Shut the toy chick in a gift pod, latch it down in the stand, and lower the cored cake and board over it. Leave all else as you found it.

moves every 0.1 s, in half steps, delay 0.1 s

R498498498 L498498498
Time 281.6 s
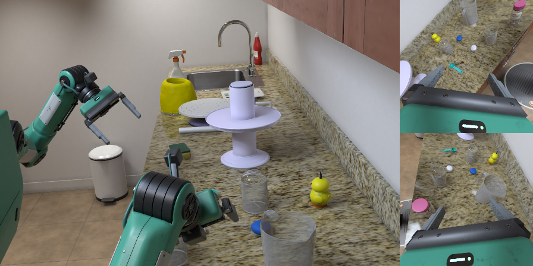C520 R487621438525568569594467499110e431647347 L432612569565566461425543449110e337641621

B500503498
B499511494
B497522489
B496533483
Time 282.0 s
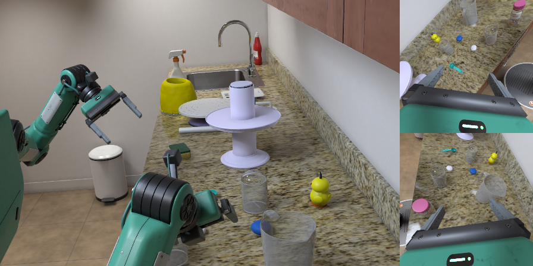C520 R486621438525568569594467498110e430647349 L433611570564566461425543450110e338641623

B496542478
B495550473
B494556470
B494561467
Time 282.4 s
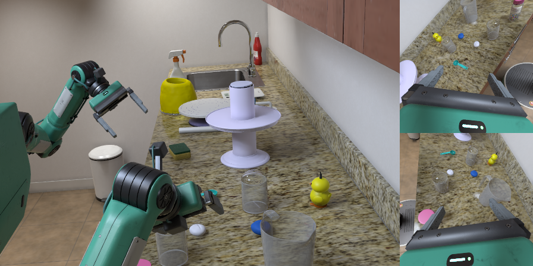C520 R480621448530568567594467491110e418647361 L436612583561566456421543456110e345641640

B494564466
B494565466
B495564466
B495561467
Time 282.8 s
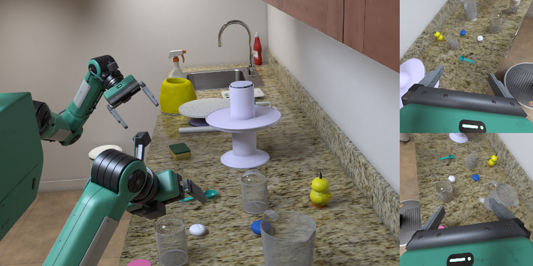C520 R471621465538568563592467480110e398647387 L444612604555566449417543465110e362641673

B495556470
B495550474
B495542478
B496533482
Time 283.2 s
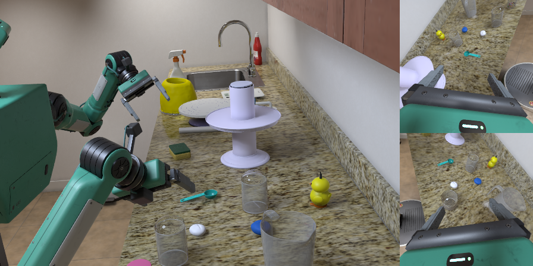C520 R467621476543568559590467472110e387647405 L451612617551566445414543472110e375640693

B497523487
B499512493
hold
hold
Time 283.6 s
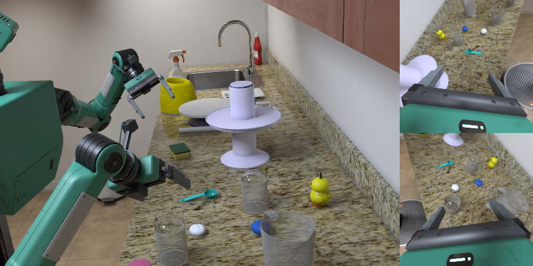C520 R466621480545568558589467470110e384647410 L453612621550566443413543475110e379640699

hold
hold
hold
hold
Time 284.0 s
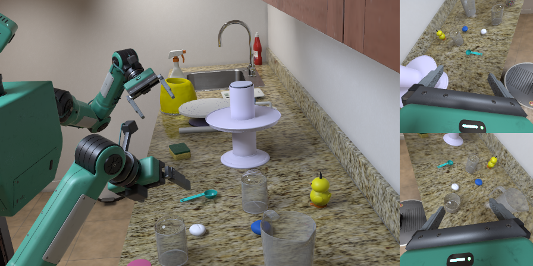C520 R466621479545568558590467470110e385647410 L453612620550566443414543475110e379641698

hold
hold
R498494498 L498494498
R498484500e500486502 L498484500e500484500
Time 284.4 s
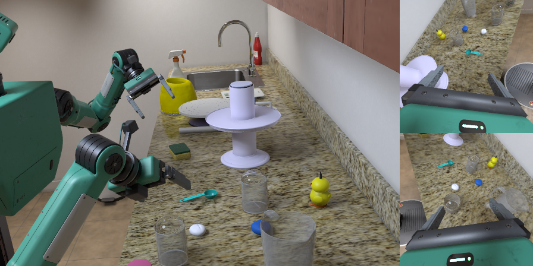C520 R466621479545568558590467470110e385647410 L453612620550566443414543475110e379641699

R498470500e500472500 L496470501e500470500
R496458499e502460500 L496458499e502458502
R496448499e506456501 L496448499e507448505
R498450498e504456501 L498450498e505450503
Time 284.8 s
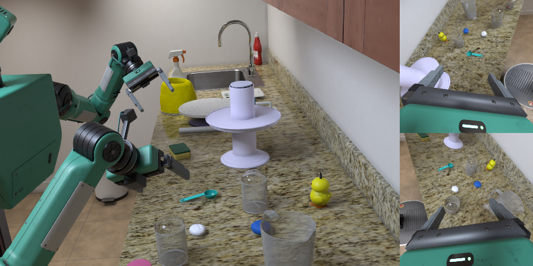C520 R466613479544568558590467470110e385641410 L453604620550566443414543475110e380635699

R498456498e502458502 L498456498e502456502
R498458498e500460500 L498458498e500458500
R498458498e500458500 L498458500e500456500
R498458500e502460502 L498458498e500458500
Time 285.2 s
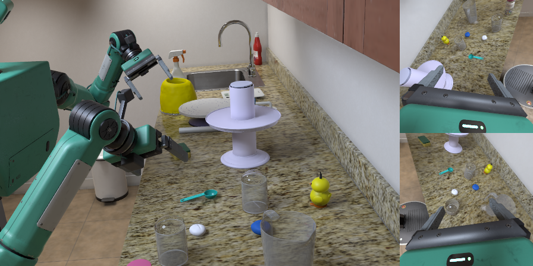C520 R466604479545568558590467470110e386631410 L453594620550566443414543475110e380625699

R498458500e500460502 L496458499e500458500
R498458498e500460500 L496458499e498458500
R496462499e498462500 L498460500e498460500
R496470499e494466501 L498470498e495466497
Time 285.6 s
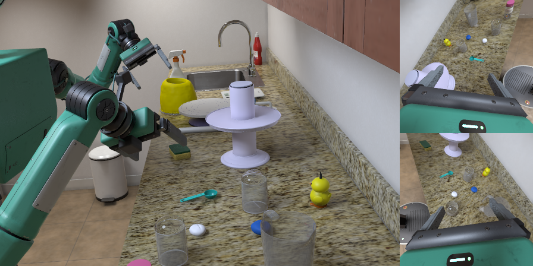C520 R466593479545568558590467470110e385620410 L453584620550566443414543475110e380613699

R498484498e496480501 L498484498e495482497
Le498494500
hold
hold
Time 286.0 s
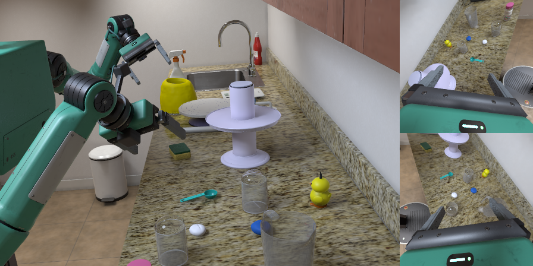C520 R466592479545568558590467470110e384617410 L453583620550566443413543475110e379612698

hold
R501500504500500500484 L499506496498500500490
R507504511500500502500 L505516493498498500500
R518512518503502503500 L515534486495496503500
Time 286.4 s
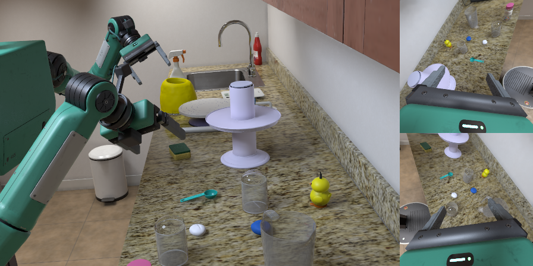C520 R466592479544568558590467470095e385617410 L454584620550565443414543474100e379612698

R529518528505502503500 L524552478491494504500
R539526538505502505500 L535568472489494507500
R547530545506502507500 L540576467489492507500
R552536550506504507500 L545578463487490507500e498506498
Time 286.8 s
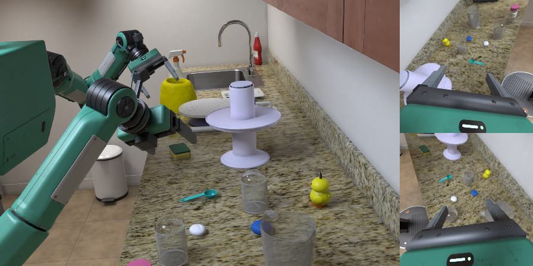C520 R474597486543568560590472468094e390620415 L460596615549564441413537468100e377616697

R555540551506504507500 L546578459485490507500e506504499
R553540552506504507500 L546576457485492505500e519506494
R551542552506504507500 L547574455487492505500e531512491
R551542552506504507500 L551572452487492507500e541522483
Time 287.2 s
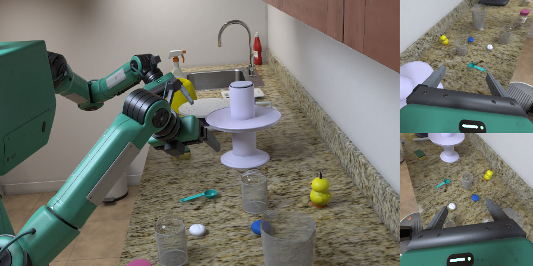C520 R487607498540568562591479464094e399623424 L471614605550560438414529458100e378617696

R548544551508504506500 L554568449485490507500e546540469
R546546551508504506500 L554564447485490505500e547556453
R545548553506504507500 L555562443487492505500e546568440
R543544554506504507500 L557560442487492507500
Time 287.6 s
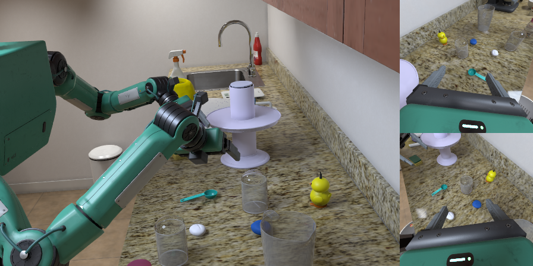C520 R498618510538567564591486461094e406627435 L484630594551556435416519450100e387626689

R539546555506504507500 L558558440487490507500
R537546557508504506500 L557554436485490507500
R536544560508504506500 L557552436485492507500
R532540560506504507500e524508562 L557552436487492507500
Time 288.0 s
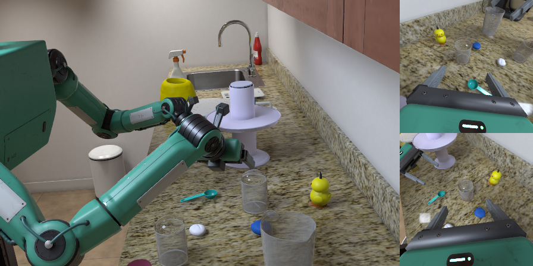C520 R508629523535566567591494458094e411629447 L497643581552552432418508443100e395640674

R530536561506502507500 L556550438487490505500
R524530552505502505500 L549542444491492504500
R517520539 L539534452495496503500
R510512524 L526522468496498501500
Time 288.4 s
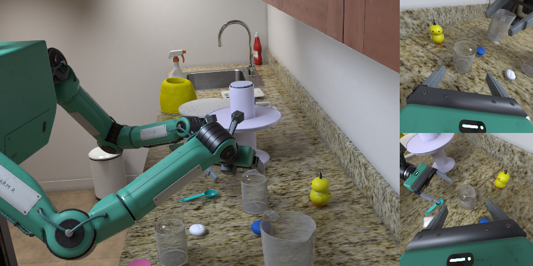C520 R514637536533565569590500457094e416630459 L509654568554549431421500438100e403649658

R503506516 L515512482
L504504491
R498498500
hold
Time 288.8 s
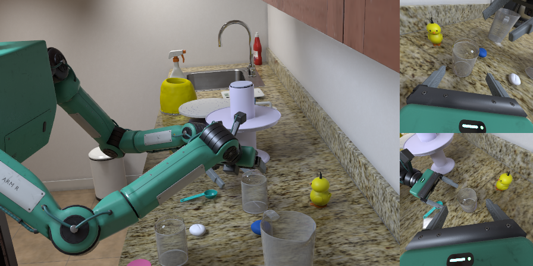C520 R516638539534565569590499457094e417630462 L512657565554548431422499438100e405651652

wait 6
R495496497 L496496499
hold
R495496497
hold
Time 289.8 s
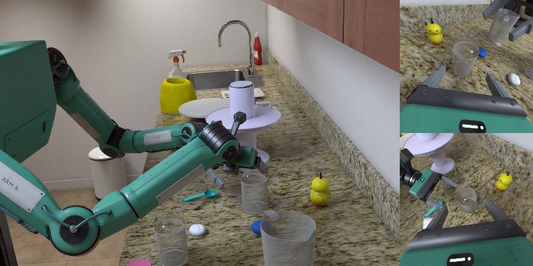C520 R515638539534565569590499457094e417630462 L511657565554548431422499438100e405651652

hold
R499504504 L501504494
R503510512 L506512490
R509518521 L515524484
R513526532 L521536477
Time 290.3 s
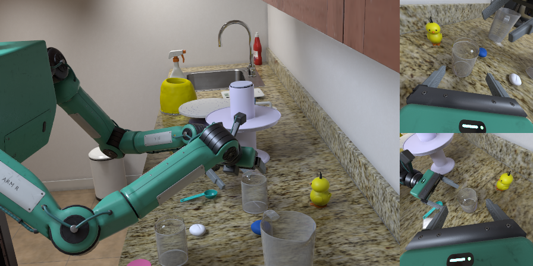C520 R516640540534565569590499457094e418630464 L513659564554548431422499438100e406652650

R517532539 L528540471
R519532539500502500500 L532536468
R517532537 L533526464
R514528536 L531520462
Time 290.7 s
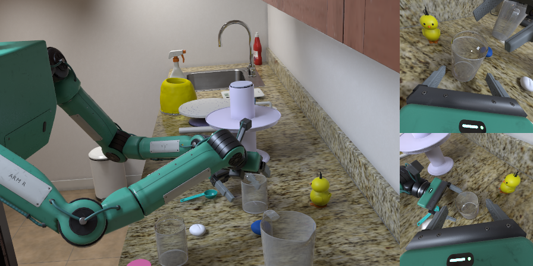C520 R520646548534565568590500456094e420629470 L519667558554548431422499438100e410653644

R510518524 L524508472
R503510514 L514502480
R499504504 L504498491
hold
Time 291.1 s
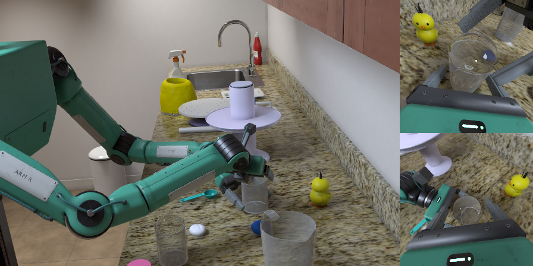C520 R523652554534565568590500456094e421629476 L525671552554548431422499438100e415653637

hold
hold
L498498498
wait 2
R498496498500500500460 L498498498500500500460
R498496498500500500460 L498498498500500500460
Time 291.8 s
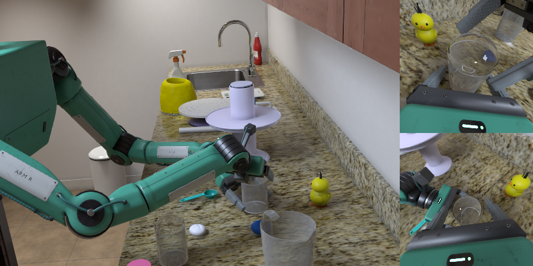C520 R523652554534565568590499456093e421628476 L525670552554548431422499438098e415653637

R498498498500500500460 L498496498502500500460
R498498498500500500490 L498496498502500500490
R498498498500500500490 L498496498500500500490
R498498498500500500490 L496496499500500500490
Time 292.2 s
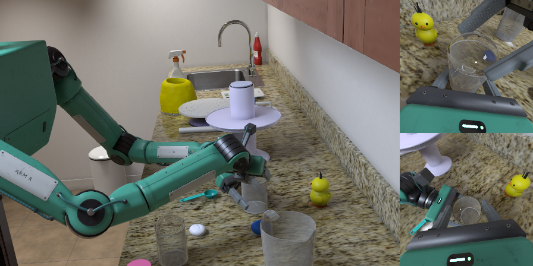C520 R523652554534565568590500456074e422628476 L525671552554548431422499438074e415653637

hold
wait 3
R498492498
R498482498e501498506
R498474498502500498500 L498498498
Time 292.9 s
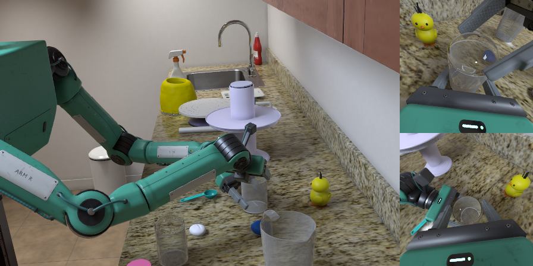C520 R523651554533565568590500456074e422628476 L525670552554548431422499438074e415653637

R498464500
R498454500
R495464497
R495470497
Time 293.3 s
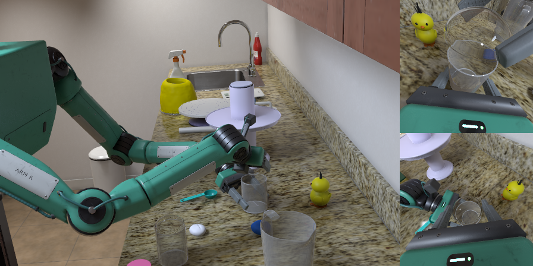C520 R523644554534564569590499456074e423627476 L525670552554548431422499438074e415653637

R496476499
R498486498
hold
hold
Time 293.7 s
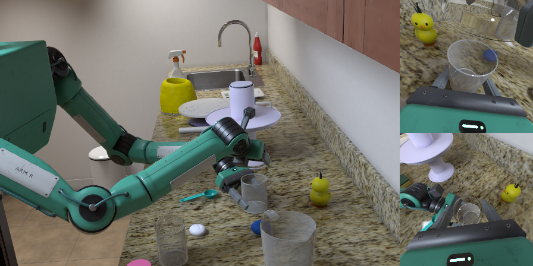C520 R523640554534564569590499456074e424625475 L525670552554548431422499438074e415653637

hold
R493498489 L498498498500500500526
R491494477
R491490459
R489488441 L496496499
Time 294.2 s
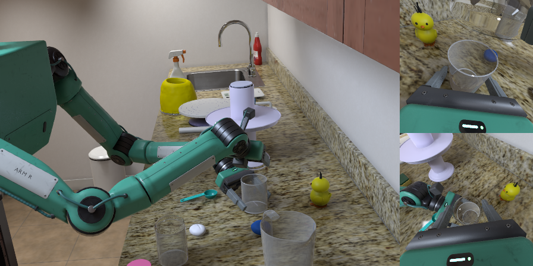C520 R523640552534564569590500456074e423626473 L525671552554548431422499438100e415653637

R483486422 L491494506
R480484412e482508449 L485492514
R484484418e484506456 L475488526
R486488436 L467480536
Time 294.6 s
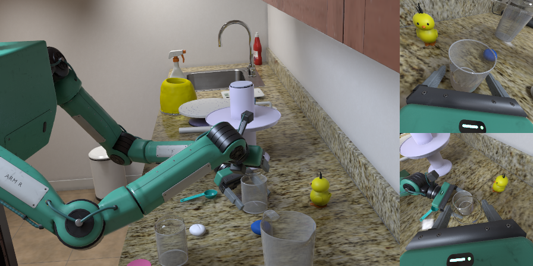C520 R519637534534564569590499456074e418628460 L523669554554548431422499438100e413653641

R488490456 L468460532500498500500
R492492473 L472440521500496500500
R497496488 L480420504502494502500e506496499
R499498494 L491408496505490505500
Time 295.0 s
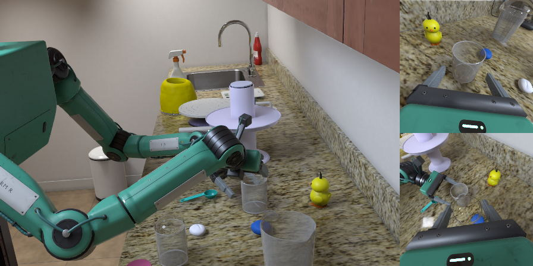C520 R518635526534564569590500456074e417628456 L517661560555548432423499437100e409653646

L505400493506486507500
L519406494506484507500
L546422496506482507500
L571444496506482507500
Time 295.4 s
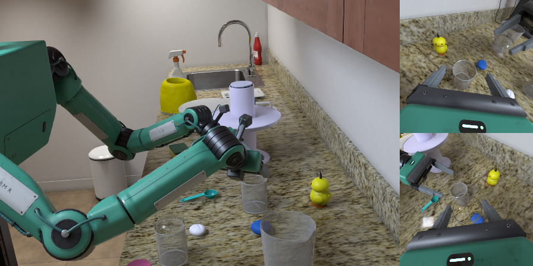C520 R518635525534564569590500456074e416628455 L519639559560554441431498428100e421648640

L589476496508484506500
L596502497508484506500
L596514497506482507500
L592518498505482505500
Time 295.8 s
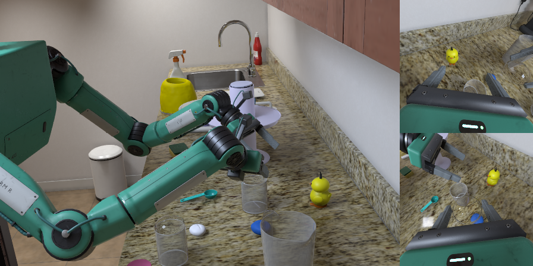C520 R518635525534564569590500456074e416628455 L540636558563561452441498420100e435641629

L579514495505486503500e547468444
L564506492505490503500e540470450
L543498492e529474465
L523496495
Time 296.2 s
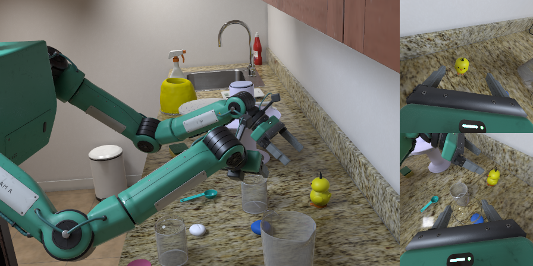C520 R518636525534564569590500456074e416628455 L555638557565564459448499415100e442636621

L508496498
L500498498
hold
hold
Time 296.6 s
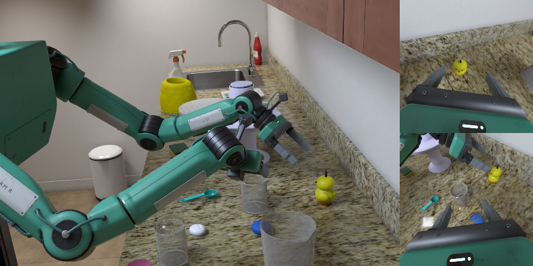C520 R518635525534564569590500456074e416628455 L559638556565564460449499414100e444633619

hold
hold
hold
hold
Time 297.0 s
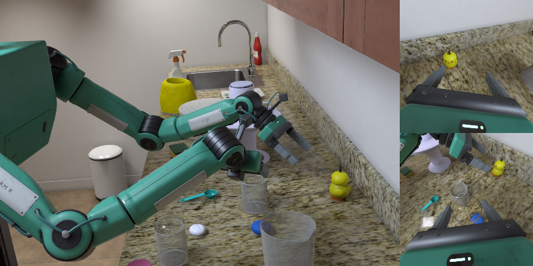C520 R518635525534564569590500456074e416628455 L559638556565564460449499414100e444633619

hold
L503498503
L510498510
L523496521
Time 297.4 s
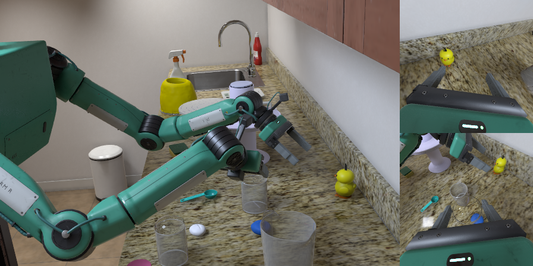C520 R518635525534564569590500456074e416628455 L560638557565564460449499414100e445633619

L533496529
L536498533
L534498531
L524496523
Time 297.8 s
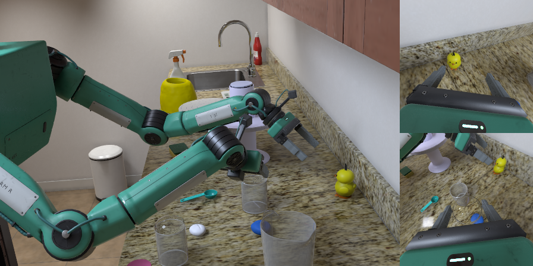C520 R518635525534564569590500456074e416628455 L568638563565564460448499414100e448629619

L513496513
L505496505
hold
hold
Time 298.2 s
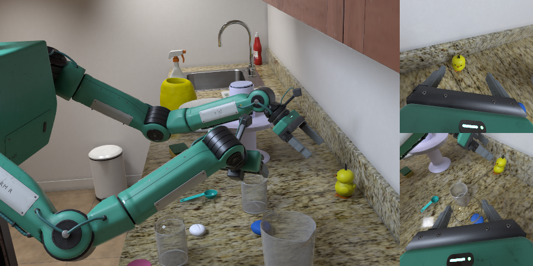C520 R518635525534564569590500456074e416628455 L571638566565564460449499414100e450626620

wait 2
L505502497500498498460
L515506495497494497460
L531512491496490493460
L546518488495488489500
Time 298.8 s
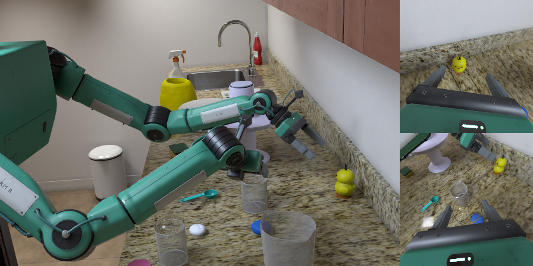C520 R518635525534564569590500456074e416628455 L575640565569562462452499412100e451625617

L554526486495486487500
L555530488495486487500
L550528487495486487460
L544526488495486489470
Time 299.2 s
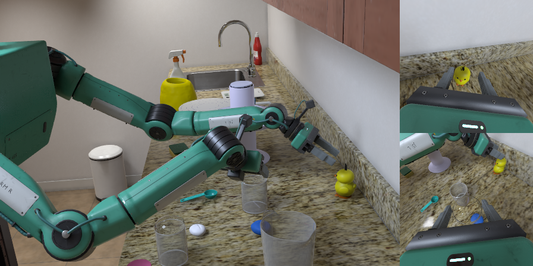C520 R518635525534564569590500456074e416628455 L588647562578553467461499408060e455620607

L533518491496490493500
L517508494499494494500
L503502497
hold
